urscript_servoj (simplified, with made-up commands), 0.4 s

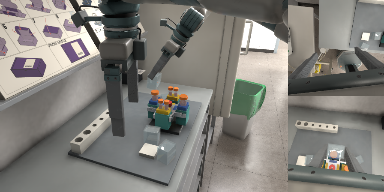R joints 118 50 -117 125 -112 70 -86, 632 -265 1138, 54 -5 -84, -22 -97 -9, 57. L joints 122 33 -112 90 -64 87 -129, 635 204 1231, 0 0 -100, 0 -100 0, 128. Torso joints 788. Base. Camera 523 620 1484, 15 -88 -45, -99 -16 -2
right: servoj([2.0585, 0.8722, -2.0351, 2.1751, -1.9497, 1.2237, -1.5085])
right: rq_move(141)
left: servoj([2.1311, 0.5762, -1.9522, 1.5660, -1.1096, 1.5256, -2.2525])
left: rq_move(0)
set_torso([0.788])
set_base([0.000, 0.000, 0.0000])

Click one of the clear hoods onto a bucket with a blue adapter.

right: servoj([2.0494, 0.8519, -2.0391, 2.1999, -1.9665, 1.2355, -1.4478])
right: rq_move(161)
left: servoj([2.1317, 0.5773, -1.9521, 1.5676, -1.1098, 1.5251, -2.2518])
set_base([0.000, 0.000, -0.0003])
